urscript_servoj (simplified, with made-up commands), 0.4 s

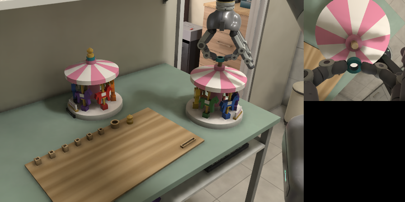R joints 12 34 -55 101 9 73 80, 371 -429 249, -4 0 -100, -100 -5 4, 24, tips 0 -25 158, 30 102 174, 0 22 159, -30 106 172. Torso joints 830. Base. Camera 273 569 635, 29 -82 -50, -94 -34 1
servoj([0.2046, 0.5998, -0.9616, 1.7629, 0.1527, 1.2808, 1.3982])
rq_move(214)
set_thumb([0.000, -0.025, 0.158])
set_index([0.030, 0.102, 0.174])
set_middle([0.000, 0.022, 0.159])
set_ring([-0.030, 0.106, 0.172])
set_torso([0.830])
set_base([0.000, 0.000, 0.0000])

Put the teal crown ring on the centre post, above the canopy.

servoj([0.2172, 0.6079, -0.9578, 1.7551, 0.1596, 1.2766, 1.3920])
rq_move(239)
set_thumb([0.000, -0.020, 0.155])
set_index([0.030, 0.101, 0.174])
set_middle([0.000, 0.013, 0.156])
set_ring([-0.030, 0.108, 0.170])
set_base([0.000, 0.000, -0.0001])
